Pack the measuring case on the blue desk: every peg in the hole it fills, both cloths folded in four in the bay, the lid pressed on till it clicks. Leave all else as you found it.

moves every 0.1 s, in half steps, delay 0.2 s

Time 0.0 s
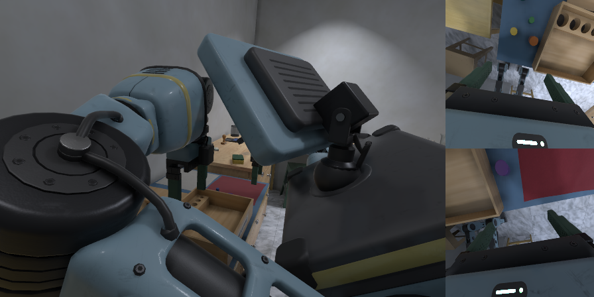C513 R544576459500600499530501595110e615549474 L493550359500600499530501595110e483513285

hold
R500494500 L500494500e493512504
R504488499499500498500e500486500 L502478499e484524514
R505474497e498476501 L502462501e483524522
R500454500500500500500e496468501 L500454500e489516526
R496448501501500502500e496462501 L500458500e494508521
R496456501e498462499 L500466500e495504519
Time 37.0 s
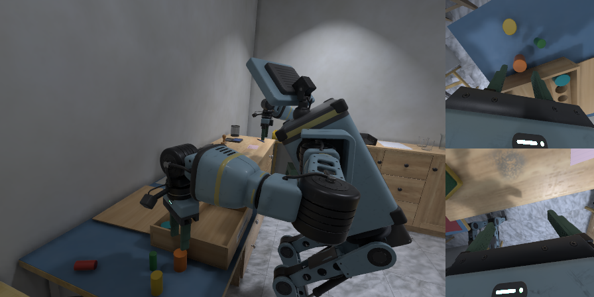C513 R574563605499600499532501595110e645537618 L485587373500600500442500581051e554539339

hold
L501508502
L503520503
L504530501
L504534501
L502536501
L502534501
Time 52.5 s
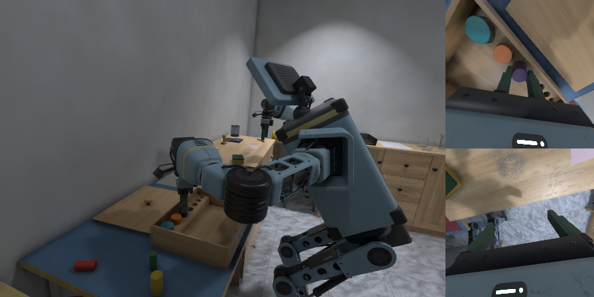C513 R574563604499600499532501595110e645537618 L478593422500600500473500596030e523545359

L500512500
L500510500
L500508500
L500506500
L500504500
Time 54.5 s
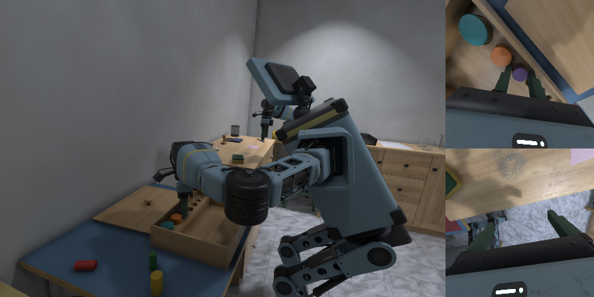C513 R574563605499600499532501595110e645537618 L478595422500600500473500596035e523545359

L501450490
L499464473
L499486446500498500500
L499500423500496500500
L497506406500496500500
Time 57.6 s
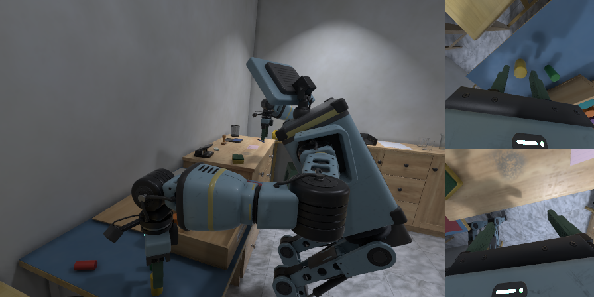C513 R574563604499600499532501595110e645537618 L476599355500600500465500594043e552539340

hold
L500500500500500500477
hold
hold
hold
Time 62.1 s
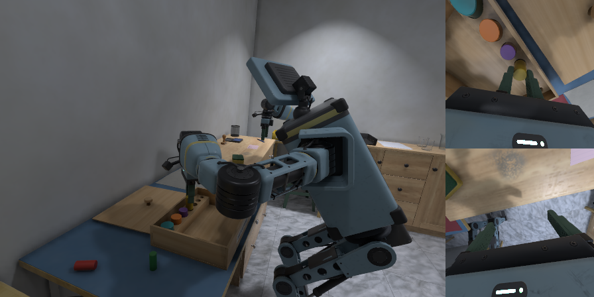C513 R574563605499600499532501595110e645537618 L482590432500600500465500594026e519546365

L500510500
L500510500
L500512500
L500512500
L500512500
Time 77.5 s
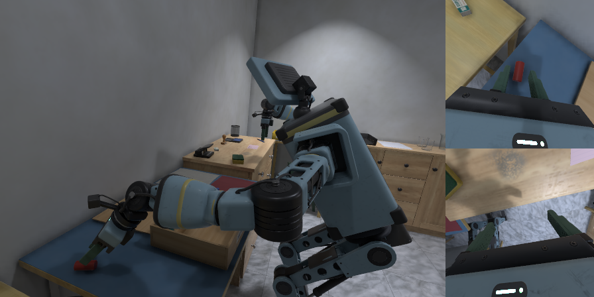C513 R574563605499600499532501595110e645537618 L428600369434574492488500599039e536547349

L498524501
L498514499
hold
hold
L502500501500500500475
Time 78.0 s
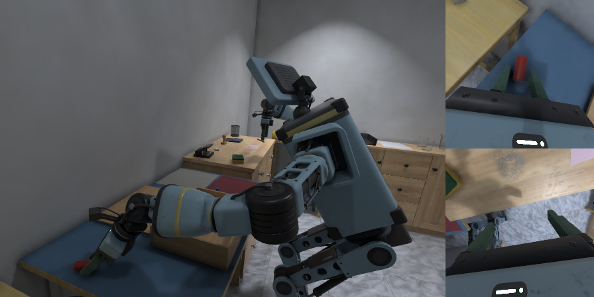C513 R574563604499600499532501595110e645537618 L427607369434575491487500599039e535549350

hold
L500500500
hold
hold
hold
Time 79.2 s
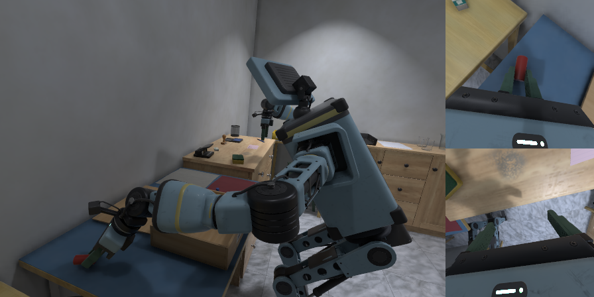C513 R574563605499600499532501595110e645537618 L428599369434574491487500599022e536546349

L516478500508492492500
L514490502514486485500
L516496502520484481500
L520496502522482479500
L522494502523482477500
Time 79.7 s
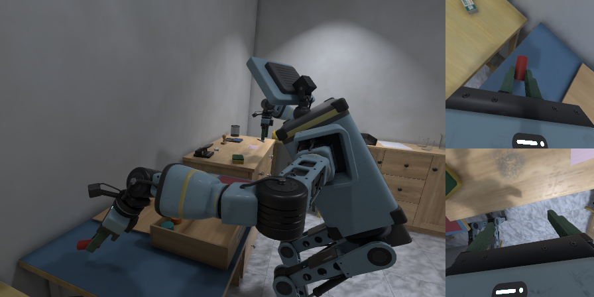C513 R574563605499600499532501595110e645537618 L432591369441580493479494598022e537544348

L524496503523482477500
L526498503523480477500
L528500504523480477500
L528500504523482477500
L528500504523482477500
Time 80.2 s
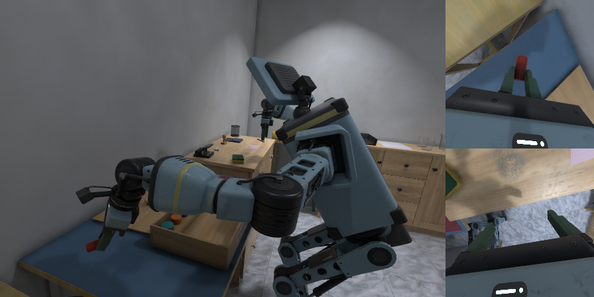C513 R574563605499600499532501595110e645537618 L438590370460591502460480590022e535544349

L528500504523480477500
L530500504522480479500
L529500506522482479500e498492499
L530500504523482477500
L528498504523482477500
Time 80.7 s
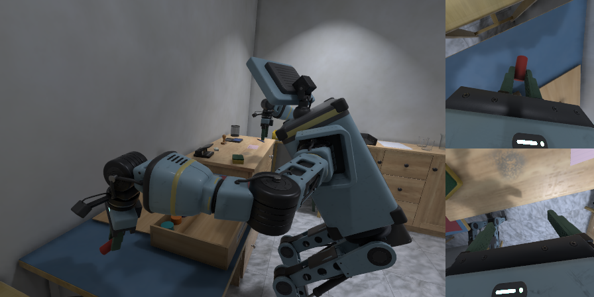C513 R574563605499600499532501595110e645537618 L445589370476596515442474577022e534544350

L527498506521482477500
L527498506521482477500
L529498506523480477500
L529496506523480477500
L527496506522482479500
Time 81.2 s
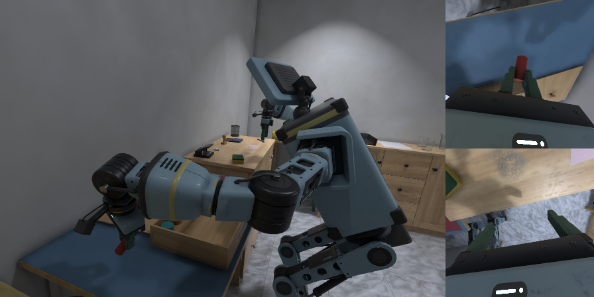C513 R574563605499600499532501595110e645537618 L454589372495594533423475559022e534543350

L526496505522482479500
L526498505523482477500
L526498505523480477500
L523498506523480477500
L522500504523482477500
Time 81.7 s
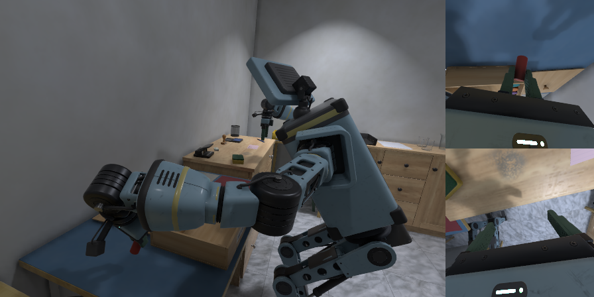C513 R574563605499600499532501595110e645537618 L461588373506585552410483539022e535544349

L517502505522482479500
L515504506522482481500
L515504504519484483500
L516510502514488485500
L514518502508494492500
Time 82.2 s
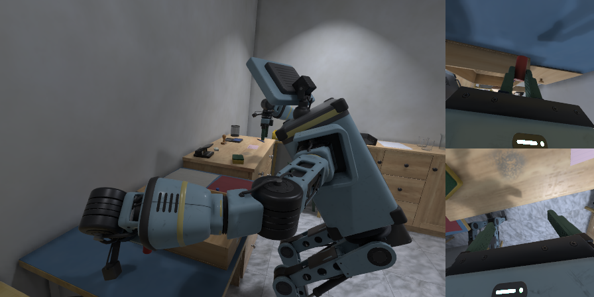C513 R574563605499600499532501595110e645537618 L466588374511573568403494522022e536545349

L512532501503498497500
L511544499
L506542500
L502532501
L500518500
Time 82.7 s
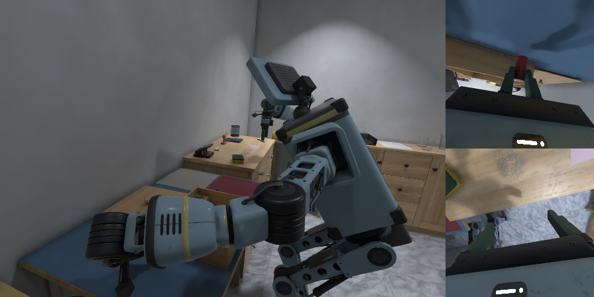C513 R574563605499600499532501595110e645537618 L470596375512567573401500516022e538548348

hold
hold
hold
L500502500
L500506500
L500510500
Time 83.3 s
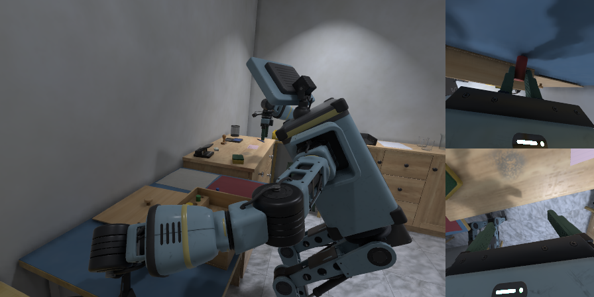C513 R574563605499600499532501595110e645537618 L470599375512567573401500516022e538548348

L501510498
L501510498
L500500500
hold
hold
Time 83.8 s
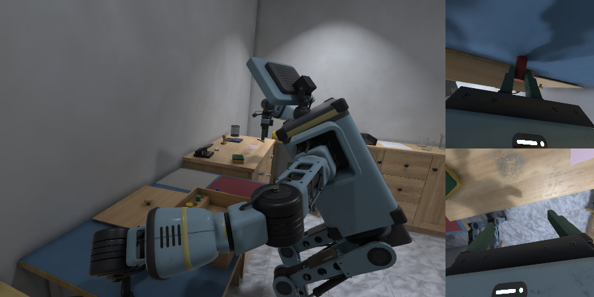C513 R574563605499600499532501595110e645537618 L470600374512567573401500516022e537549348

hold
hold
hold
L500500500500500500517
hold
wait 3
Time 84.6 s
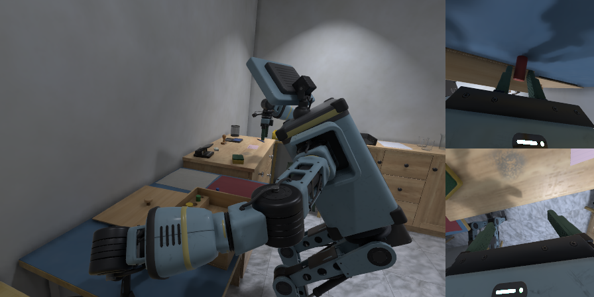C513 R574563605499600499532501595110e645537618 L470600375512567573401500516038e538549348

hold
L500498500
L500490500
L500476500
L500456500
L500440500
L501448502498500501500
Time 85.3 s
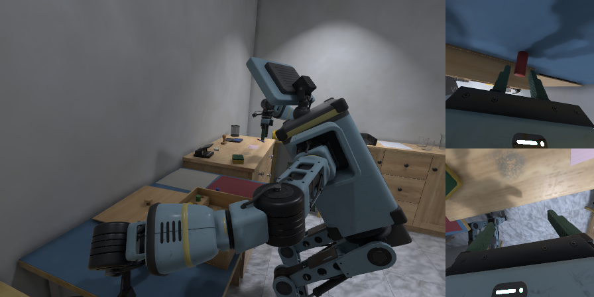C513 R574563604499600499532501595110e645537618 L470595375512567573401500516039e538547347

L500466506494500500500
L499484504485500502500
L498496499474498503500
L501502498468498503500
L501502498465500505500
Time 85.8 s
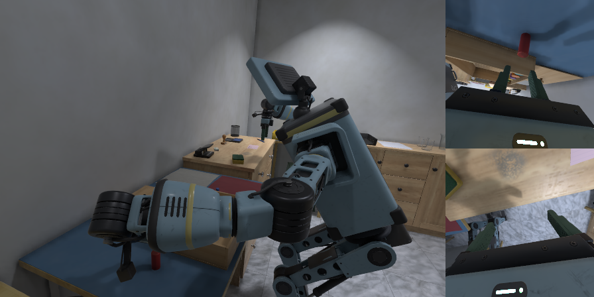C513 R574563605499600499532501595110e645537618 L470587375511573567401500516039e540545346

L499500496465502505500
L499500498465500505500
L501500498463500504500
L501500498463500504500
L499500498465500505500
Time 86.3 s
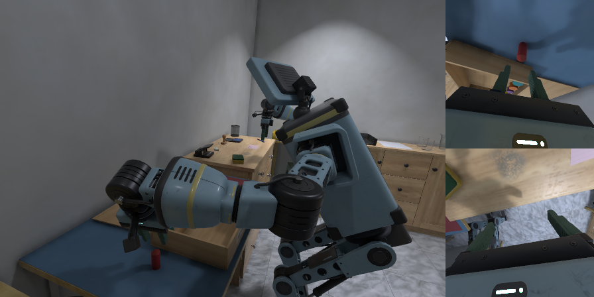C513 R574563604499600499532501595110e645537618 L470588374506593537401500516039e543542344

L499500498465500505500
L501498498467500505500
L500498500470500504500
L500498500479500502500
L500500500487500501500
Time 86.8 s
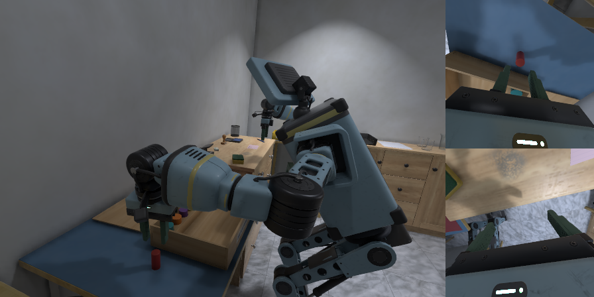C513 R574563605499600499532501595110e645537618 L470587374501600509401499515039e542542345

L501500498494500500500
hold
hold
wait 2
L501510498
L501520496
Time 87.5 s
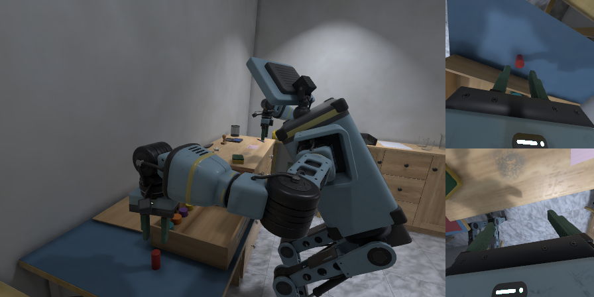C513 R574563605499600499532501595110e645537618 L470587374500600500401500516039e541542345

L501528496
L501534496
L501536498
L500536500
L498530499
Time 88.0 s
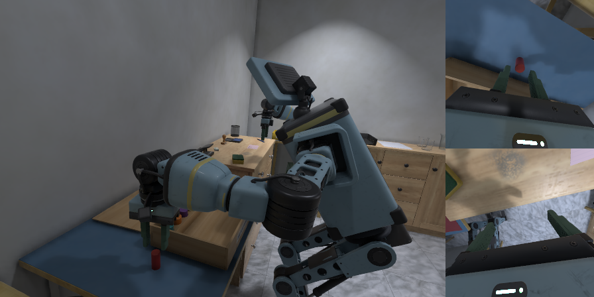C513 R574563605499600499532501595110e645537618 L470593373500600501401500516039e542542345

L500522500
L500512500
hold
hold
L500500500500500500477
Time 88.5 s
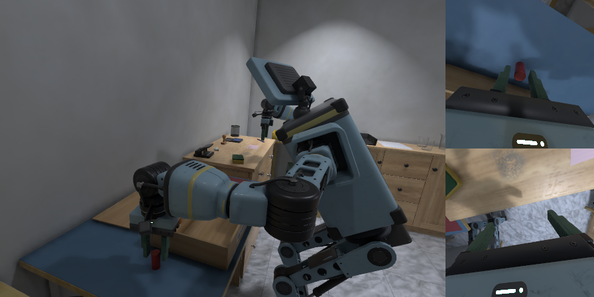C513 R574563605499600499532501595110e645537618 L470600373500600501401500516039e542543345

hold
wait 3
L500500500500500500492
L500498500
L500486500
L500468500
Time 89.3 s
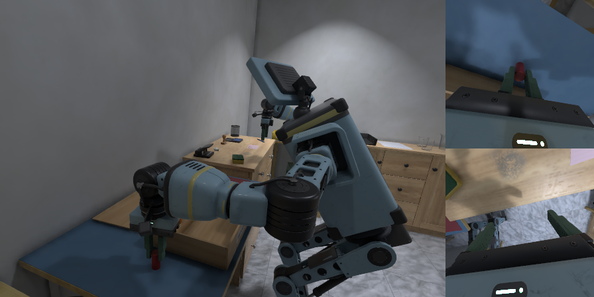C513 R574563605499600499532501595110e645537618 L470600373500600501401500516022e542543345

L500442500
L499420502
L501416511
L504426522
L509450548500504500500e481494509
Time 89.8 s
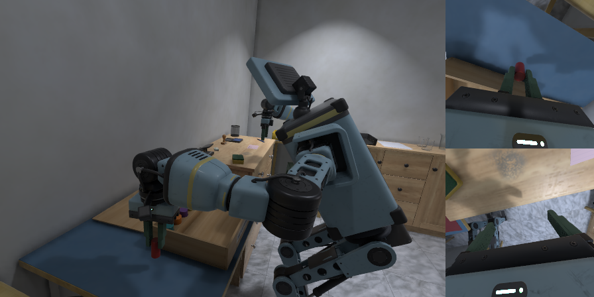C513 R574563604499600499532501595110e645537618 L470588373500600501401500516022e542542345

L514474577500506500500e480496511
L517492596500508500500e473498515
L520500605501508498500e464506523
L521500610501508498500e459510528
L521500610500508500500
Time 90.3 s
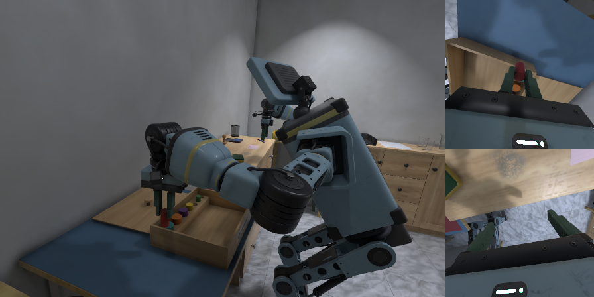C513 R574563605500600499532501595110e645537618 L473577388499600500402499519022e537541348

L521500610502508501500
L521500610502508499500
L519500609501508498500
L519500609500508500500
L519506597500508500500e454504554
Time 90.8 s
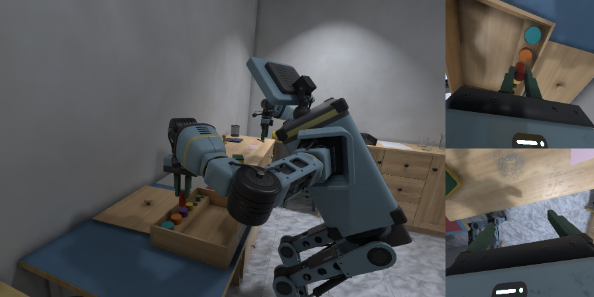C513 R574563604499600499532501595110e645537618 L480577417500600500404500527022e524544358

L515514579500506500500e465496542
L511530551502504501500e480494526
L505542526e493504510
L502542509
L501534502
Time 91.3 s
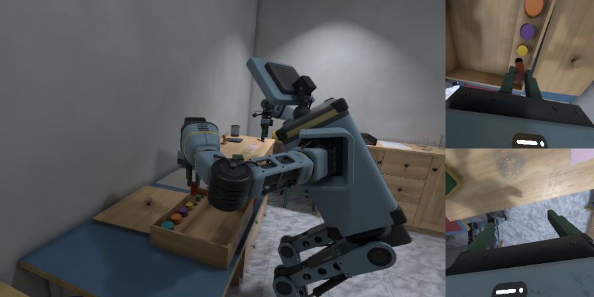C513 R574563605500600499532501595110e645537618 L485581440500600500405500532022e514545371

L500520500
hold
hold
hold
hold
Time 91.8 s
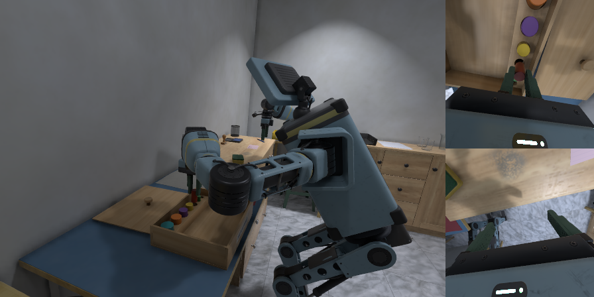C513 R574563605499600499532501595110e645537618 L485587441500600501405500533022e514547371

L501502498
L499504498
L501508498
L501510498
L501512498
L501512498
L500512500
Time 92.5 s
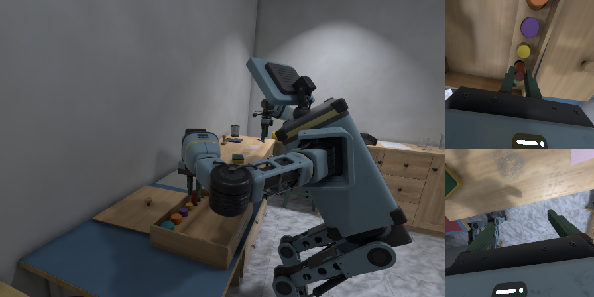C513 R574563605499600499532501595110e645537618 L485589440500600501405500533022e514548370

L500512500
L500512500
L500512500
L500512500
L500510500
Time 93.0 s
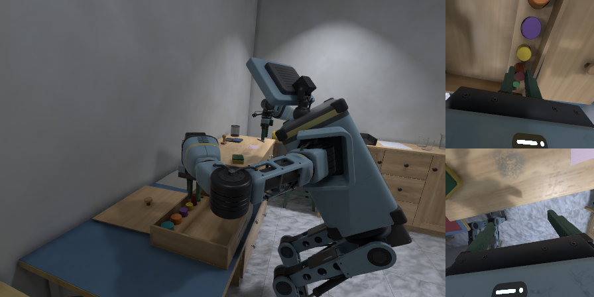C513 R574563605499600499532501595110e645537618 L485592440500600501405500532022e515549370

L500510500
L500512500
L500512500
L500512500
L500510500
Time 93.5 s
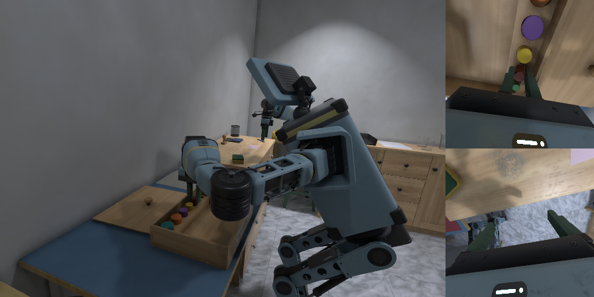C513 R574563605499600499532501595110e645537618 L485595440500600501405500532022e515550370

hold
L500502500
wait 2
L500502500498500499510
L500502500500500500505
L500502500500500500500
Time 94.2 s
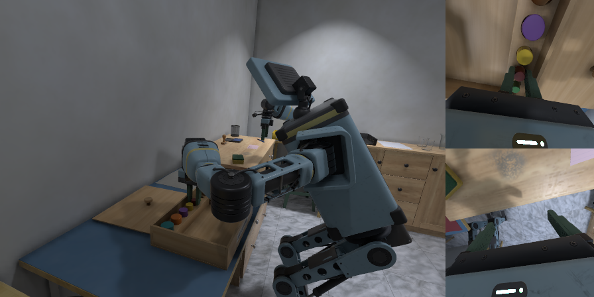C513 R574563605499600499532501595110e645537618 L485597440500600501405500532022e515551370

hold
L500492500
L500478500
L500462500
L500444500
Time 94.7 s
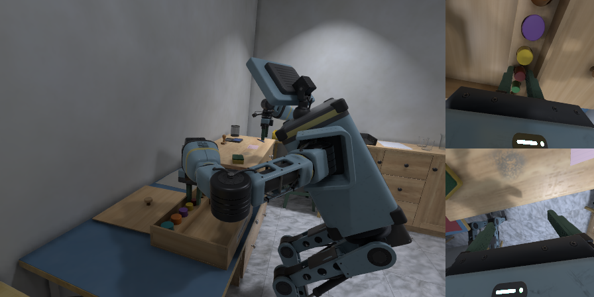C513 R574563605499600499532501595110e645537618 L485595440500600500405500532027e515551370

L501442502500502500504
L504458507500506500500e495480505
L504476509500514500500
L505490512500524500500
L507498512500532500500
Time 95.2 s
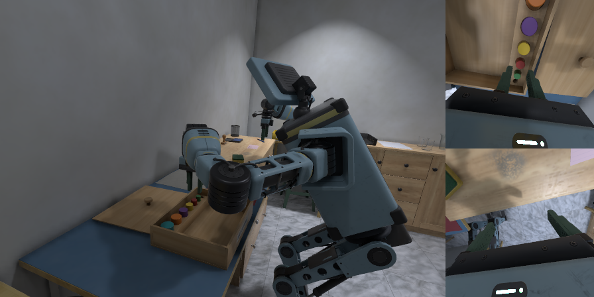C513 R574563605499600499532501595110e645537618 L485583441500600500407500537031e514546371

L508500515500536500500
L510502517500538500500
L510502517500538500500
L510502517500538500500
L510502517500538500500
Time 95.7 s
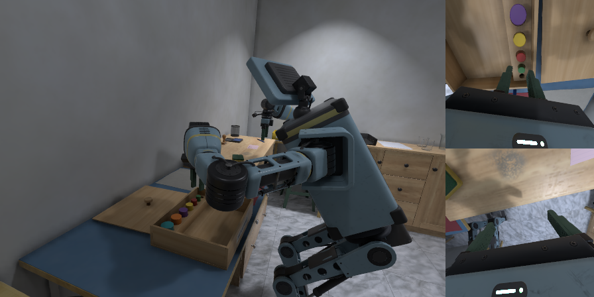C513 R574563605499600499532501595110e645537618 L488583445500600500424500565031e512547374

L510502517500538500500
L510502517500538500500e492496512
L510502517500538500500
L510502517500538500500
L512504518500538500500
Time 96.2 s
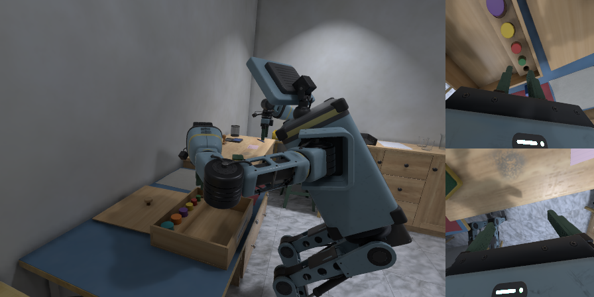C513 R574563605499600499532501595110e645537618 L490584449500600500449500586031e510547377

L511504520500538500500
L509502519500538500500
L510502517500538500500
L510502517500538500500
L510502517500538500500
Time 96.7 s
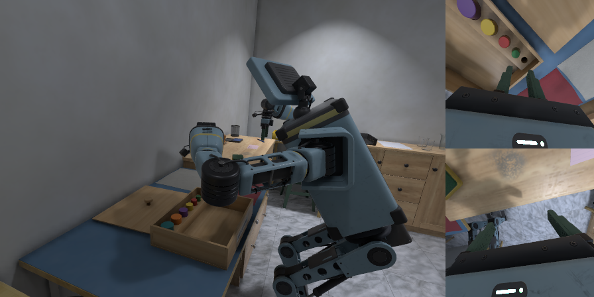C513 R574563605499600499532501595110e645537618 L493585454500600500482500598031e508547380

L510502517500538500500
L510502517500538500500e492494512
L510502517500538500500
L510502517500538500500
L510502517500538500500
